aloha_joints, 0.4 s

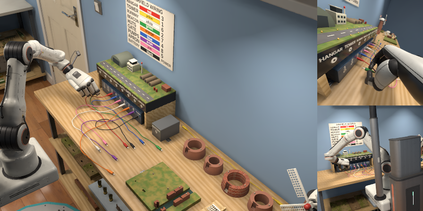R joints -46 31 94 -77 97 126, 582 288 44, 37 -15 -92, 9 -98 19, 0, tips 25 52 155, 26 77 157, 9 64 89, -14 61 79, -31 59 72. Torso joints 408. Base. Camera -134 -1266 1181, 48 65 -59, 80 -60 0
[-0.810, 0.533, 1.645, -1.340, 1.697, 2.204, 0.00, 0.025, 0.052, 0.155, 0.026, 0.077, 0.157, 0.009, 0.064, 0.089, -0.014, 0.061, 0.079, -0.031, 0.059, 0.072, 0.408, 0.000, 0.000, 0.000]

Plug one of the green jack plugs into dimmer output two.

[-0.797, 0.611, 1.552, -1.355, 1.787, 2.198, 0.00, 0.025, 0.062, 0.150, 0.028, 0.068, 0.152, 0.009, 0.063, 0.090, -0.014, 0.061, 0.079, -0.030, 0.059, 0.072, 0.408, 0.000, 0.000, 0.000]
